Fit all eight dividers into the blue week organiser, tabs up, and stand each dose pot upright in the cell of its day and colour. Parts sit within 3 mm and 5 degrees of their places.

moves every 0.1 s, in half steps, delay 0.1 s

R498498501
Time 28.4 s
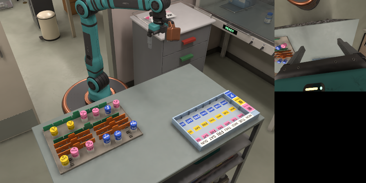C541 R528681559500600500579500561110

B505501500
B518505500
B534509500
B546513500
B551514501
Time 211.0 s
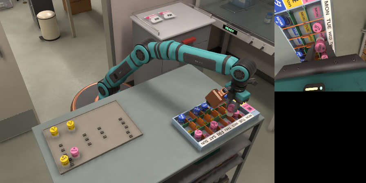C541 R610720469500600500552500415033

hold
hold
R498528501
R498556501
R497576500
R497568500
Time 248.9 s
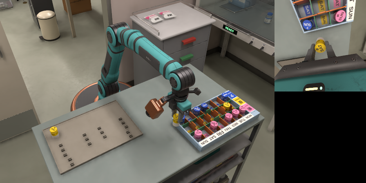C541 R545718454499600500552500414033

R625500543
R608506539
R582512530
R547508517
hold
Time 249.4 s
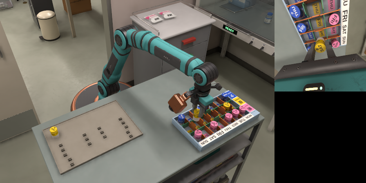C541 R569720462500600500552500415033

hold
hold
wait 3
R496498501
hold
hold
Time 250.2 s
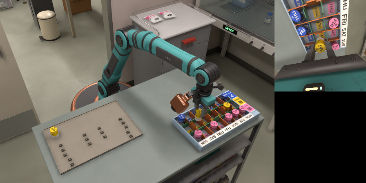C541 R571720463500600500552500415033

hold
hold
R501528502
R503556503
R503576503
R500570503
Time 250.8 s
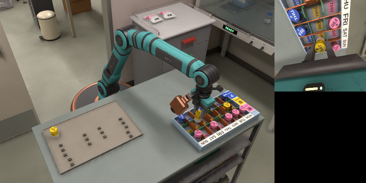C541 R571724463500600500552500415033

R497550503
R497532503
hold
hold
hold
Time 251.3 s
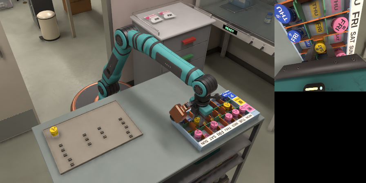C541 R571736463500600500552500415033

R500498500500500500513
hold
hold
hold
hold
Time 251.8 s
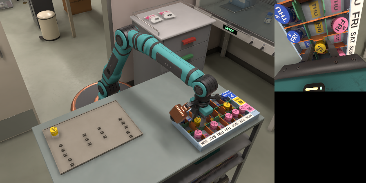C541 R571736463500600500552500415046

hold
R498468501
R491440502
R460428500
R422442499
R390466495
R375482497
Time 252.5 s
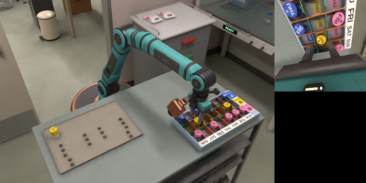C541 R563725462500600500552500414046

R371494495
R369498495
R369498495
R369498495
R369498495
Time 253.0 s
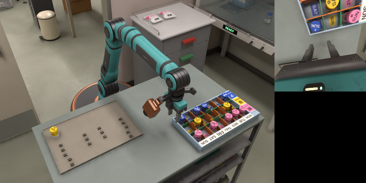C541 R534724461501600500552500415046

R369498495
R369498495
R370496497
R370498497
R370498497
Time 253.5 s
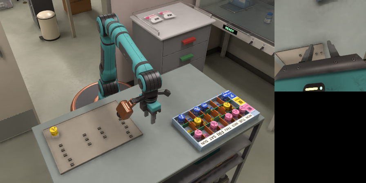C541 R508725459501600500552500415046

R371498495
R371498495
R371498495
R370496497
R370498497
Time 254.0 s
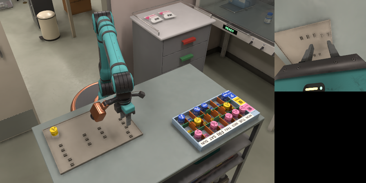C541 R477725457501600500552500415046

R370498497
R371498495
R371498495
R371498495
R370498497
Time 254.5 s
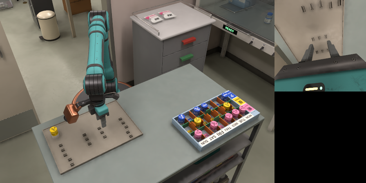C541 R451725456501600500552500415046

R370496497
R370496497
R371498495
R371500495
R371500495
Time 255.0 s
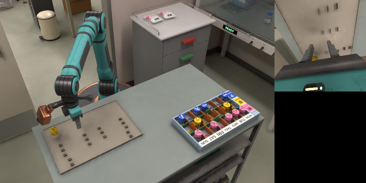C541 R419725454501600500552500415046

R375500497
R398510499
R428522499
R463520500
hold
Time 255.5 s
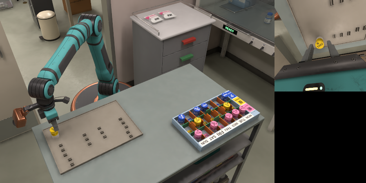C541 R398727453501600500552500415046

hold
hold
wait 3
R503498503
hold
R503496503
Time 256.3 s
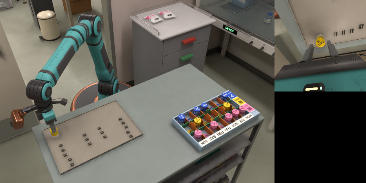C541 R396729453500600500552500415046

hold
hold
R501508504
R503518503
R503520503
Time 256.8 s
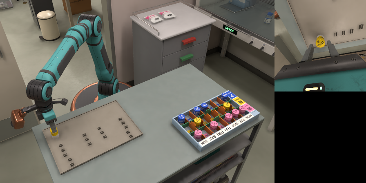C541 R396729453500600500552500415046

R501512502
hold
R500500503
R500498503500500500482
hold
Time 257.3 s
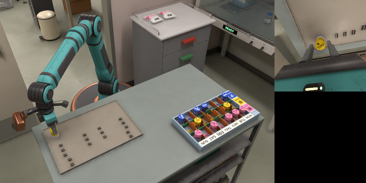C541 R396732453500600500552500415046

hold
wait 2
R500496503499500498495
hold
hold
R501498502
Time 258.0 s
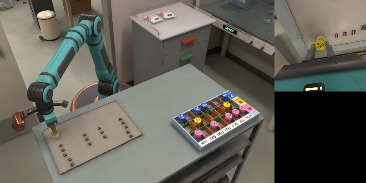C541 R396732453501600500552500415033

hold
hold
hold
R504466505
R514436504
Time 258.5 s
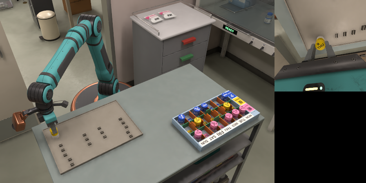C541 R396732453501600500552500415033

R542410509498500501500
R574412512
R605432514
R624456514
R634478516
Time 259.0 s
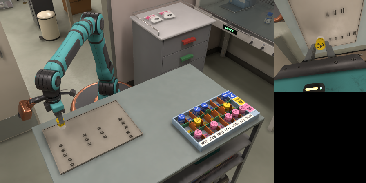C541 R413716455500600500552500415033

R636490517
R635496518
R635498518
R635496518
R638498518
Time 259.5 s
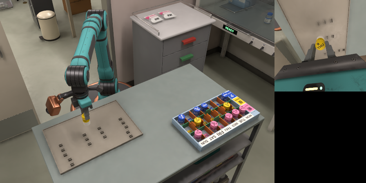C541 R440715458500600500552500414033

R636498517
R636498517
R636498517
R638498518
R638498518
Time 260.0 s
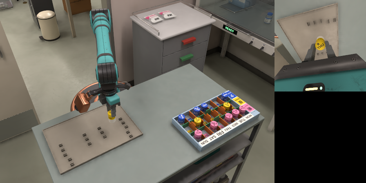C541 R470715461499600500552500414033

R635498518
R635498518
R636498517
R636498517
R636498517
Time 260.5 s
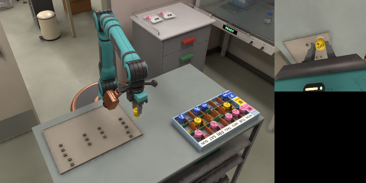C541 R500715465500600500552500414033

R635498518
R636498517
R636498517
R636498517
R636498517
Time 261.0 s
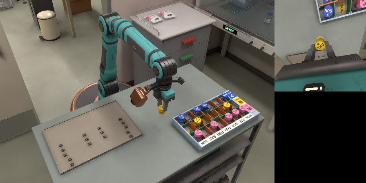C541 R530715468500600500552500414033

R635496518
R635496518
R635498518
R635498518
R635500515
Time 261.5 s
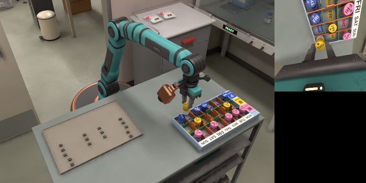C541 R560715472500600500552500414033

R635500515
R629502515
R611506515
R584510512
R546508507
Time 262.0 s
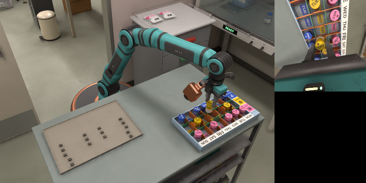C541 R589716475500600500552500415033

hold
hold
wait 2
R498498501
hold
R497498500
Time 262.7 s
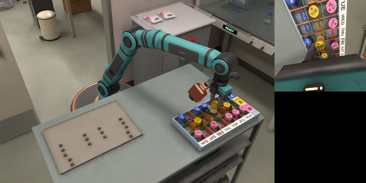C541 R592717476500600500552500415033

hold
hold
hold
hold
R497526503
R497556503
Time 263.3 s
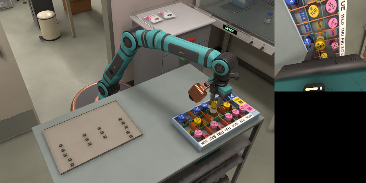C541 R592717476500600500552500415033

R498576501
R498570501
R498550501
R498532501
hold
